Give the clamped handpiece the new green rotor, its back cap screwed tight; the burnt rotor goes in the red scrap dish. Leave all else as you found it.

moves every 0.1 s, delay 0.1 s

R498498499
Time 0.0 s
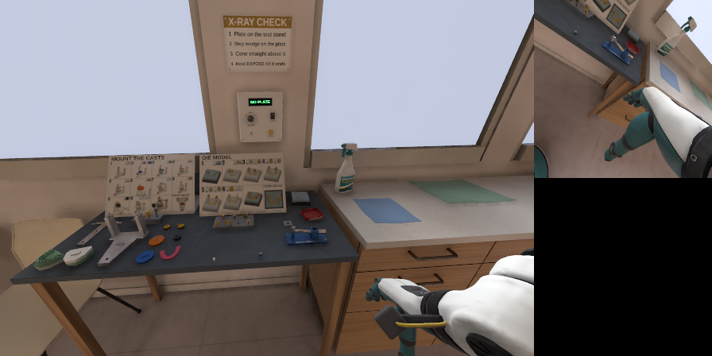C524 R558600299500600500505500600096t515488623i521606624m504606625r487607622l472604602e609604249 E503513

R498497499
R499493499e502493496
R499487499e501488494
R499482499501500500500e500484493
R498479499e499482494
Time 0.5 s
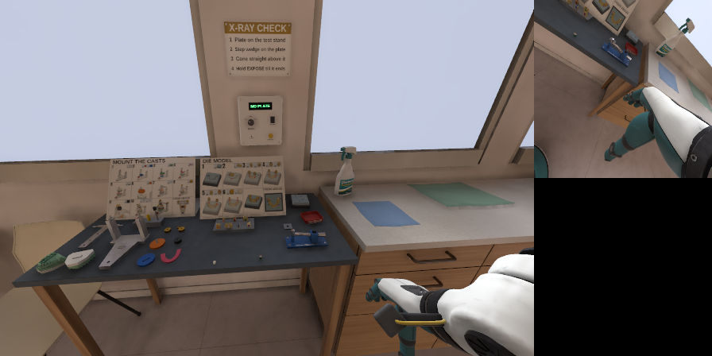C523 R558600301500600500505500600096t515488623i521606624m504606625r487607622l472604602e609605250 E503513

R498476499e497480496
R499471499e497477497
R499475499e498478495
R499476500e499479494
R498478500e499480494
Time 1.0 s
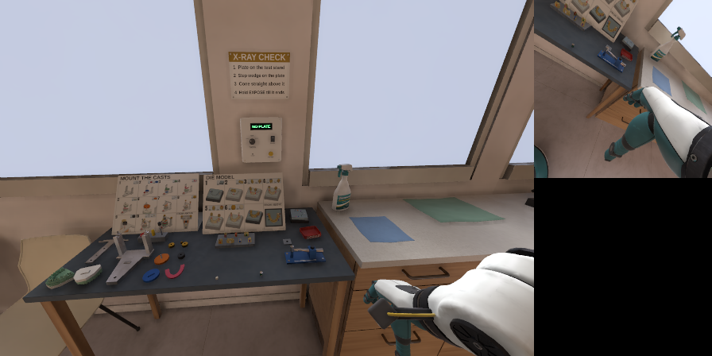C520 R558600307500600501505499600096t515488623i521606624m504606625r487607622l472604602e607608256 E503513

R498477499e499479494
R498477499e499479494
R498477500e499478494
R499477500e500478494
R499476499e501478494
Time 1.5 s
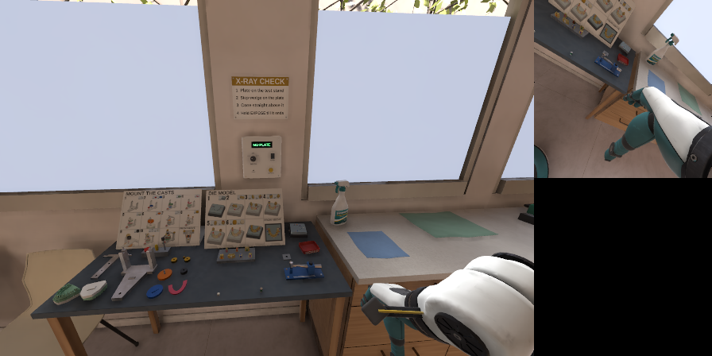C517 R558602313499600501505499600096t515488623i521606624m504606625r487607622l472604602e605611260 E503513

R498476499e500477495
R498476500e500478495
R498477500e500478495
R499478500e501478495
R499478500e501478495
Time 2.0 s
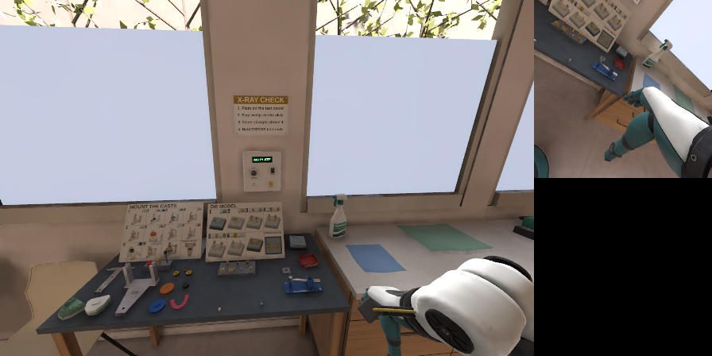C516 R558603317499600501505499600096t515488623i521606624m504606625r487607622l472604602e603613263 E503513

R498478499e501478495
R498477499e501478496
R498479500e501479496
R498480500e501480496
R498479500e501479496
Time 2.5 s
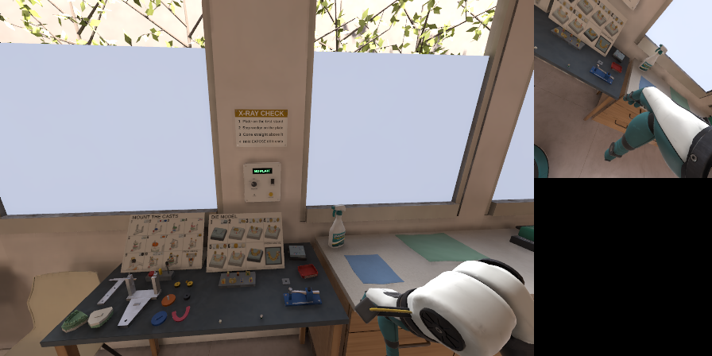C515 R559604319499600501505499600096t515488623i521606624m504606625r487607622l472604602e602614265 E503513

R499479500e502478496
R499480500e502479496
R499483499e503481494
R498488499e503484492
R498492500e503489493
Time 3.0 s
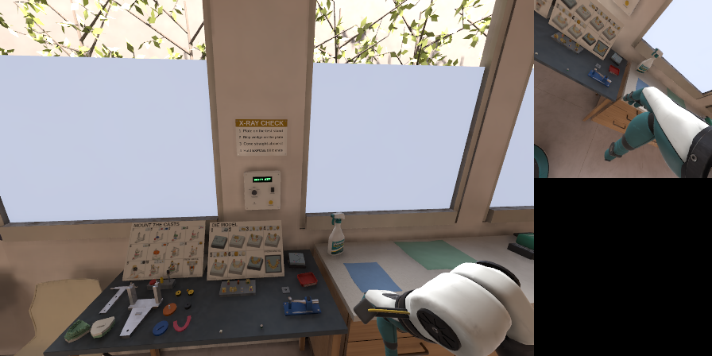C514 R559605320500600501505499600096t515488623i521606624m504606625r487607622l472604602e602615265 E503513

hold
hold
hold
R499497499
hold
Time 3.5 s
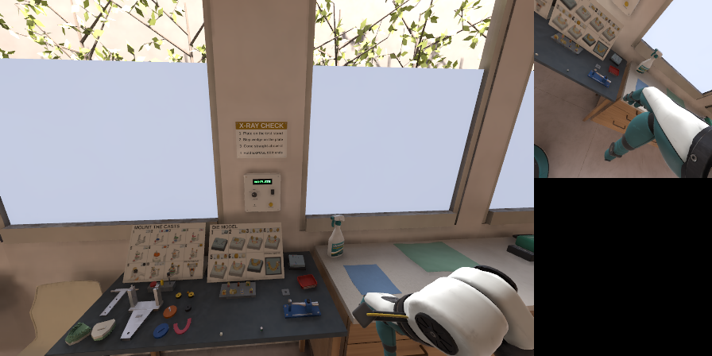C514 R559607321499600501505499600096t515488623i521606624m504606625r487607622l472604602e602615264 E503513

hold
R497498500
R496498501500501502500
R494498503501502504500
R493498504501502505500
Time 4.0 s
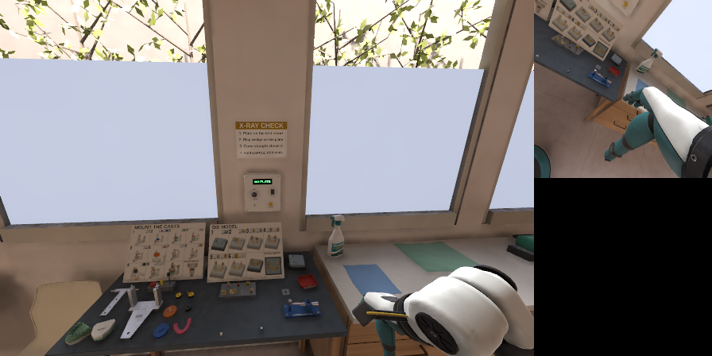C514 R558607321498600501506499600096t515488623i521606624m504606625r487607622l472604602e602615264 E503513

R490499504502503507500
R488499505502504508500
R487498506502505510500
R485498507503505512500
R484498508503506514500
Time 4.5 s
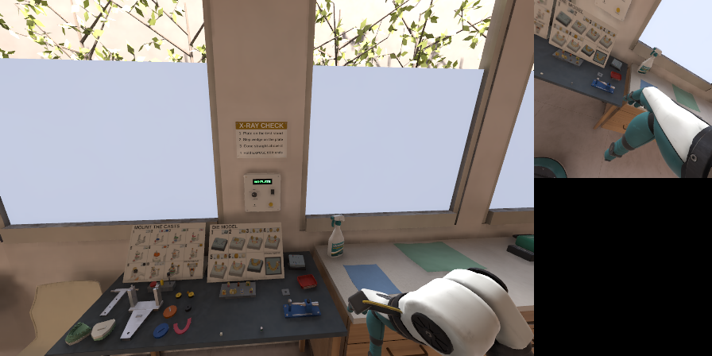C514 R552607324483598505513497599096t515488623i521606624m504606625r487607622l472604602e600617264 E503513

R482497508502507516500
R481496509502507517500
R480495509502508519500
R479494510502509521500
R479493510502509523500
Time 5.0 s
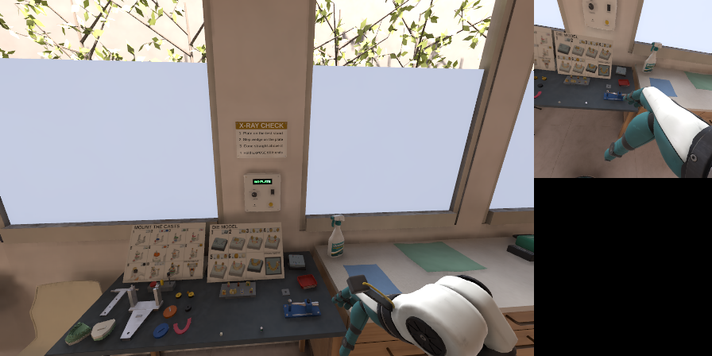C514 R542605329454588513527500596096t515488623i521606624m504606625r487607622l472604602e597621262 E503513

R479492510501509525500
R479491510499510527500
R479489510498510528500
R480487510498510529500
R482486509497511531500
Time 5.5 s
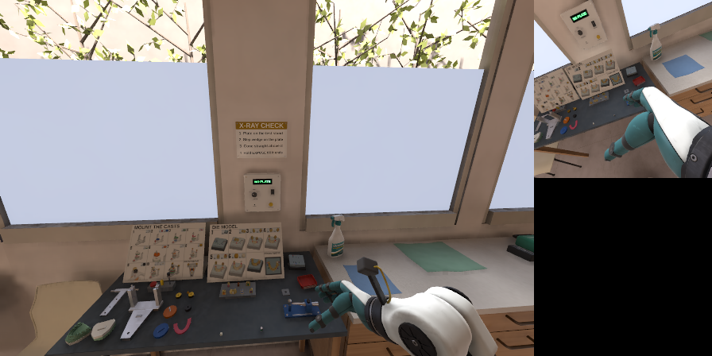C514 R530600335421557523539518590096t515488623i521606624m504606625r487607622l472604602e592626260 E503513

R484486509496511533500
R487485509495511535500
R489484509494510537500
R492484509493510538500
R496484509492509539500
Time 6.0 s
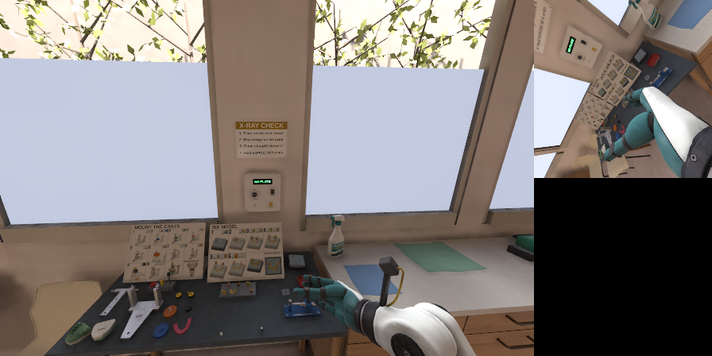C514 R523590341407503537534551579096t515488623i521606624m504606625r487607622l472604602e586632255 E503513

R499485508491508540500
R502486508490508541500
R506487507490507542500
R510488507490506544500
R513489506491505545500
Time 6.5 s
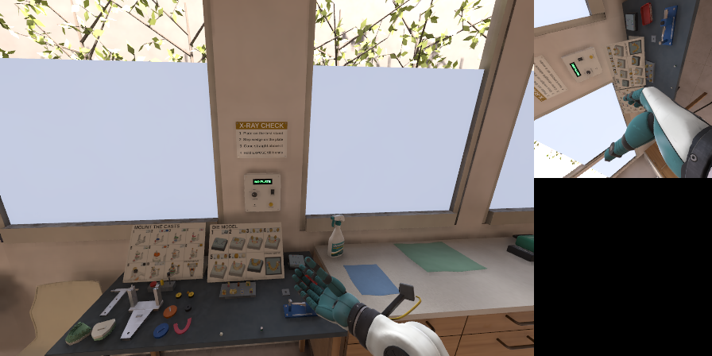C514 R526581346433449554494576564096t515488623i521606624m504606625r487607622l472604602e579638250 E503513

R516487504492504548500
R521484501494502552500
R527479498497500554500
R532476496501499552500
R537475493504499551500
